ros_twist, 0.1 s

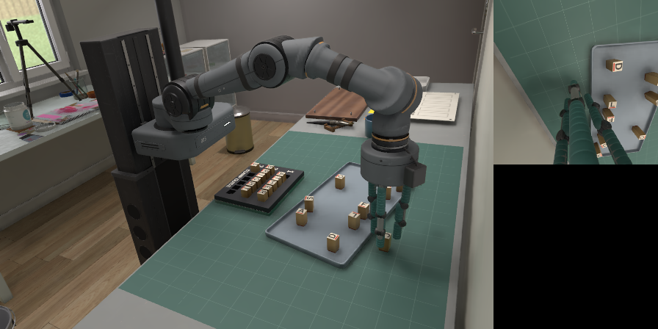R 687 -151 49, 0 0 -100, -90 -44 0, 37. Base. Camera 791 -808 546, -48 76 -44, 87 48 -11

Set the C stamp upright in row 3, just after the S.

twist: {linear: {x: 0.001, y: 0.003, z: -0.051}, angular: {x: 0.00, y: 0.00, z: 0.00}}
gripper: {position: 0.037}
cmd_vel: {linear: {x: 0.000, y: 0.000}, angular: {z: 0.00}}
